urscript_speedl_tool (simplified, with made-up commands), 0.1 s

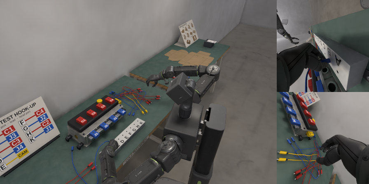R 103 900 1361, -24 95 22, -96 -26 7, 25, tips 12 20 104, 18 58 106, 3 58 106, -10 59 102, -23 60 92. L -179 1075 903, -50 60 62, -78 -1 -63, 1, tips 12 -30 104, 13 -50 106, 5 -38 53, -9 -36 47, -18 -35 42. Base. Camera 1137, 0 58 82, 100 -1 0

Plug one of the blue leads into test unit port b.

right: speedl(in_tool([0.000, 0.000, 0.000, 0.00, 0.00, 0.00]), a=5)
right: rq_move(174)
right: set_thumb([0.000, 0.000, 0.000])
right: set_index([0.000, 0.000, 0.000])
right: set_middle([0.000, 0.000, 0.000])
right: set_ring([0.000, 0.000, 0.000])
right: set_little([0.000, 0.000, 0.000])
left: speedl(in_tool([-0.007, -0.012, -0.002, 0.06, -0.04, -0.08]), a=5)
left: rq_move(255)
left: set_thumb([0.000, 0.000, 0.000])
left: set_index([0.000, 0.000, 0.000])
left: set_middle([0.000, 0.000, 0.000])
left: set_ring([0.000, 0.000, 0.000])
left: set_little([0.000, 0.000, 0.000])
set_base([0.000, 0.000, 0.00])
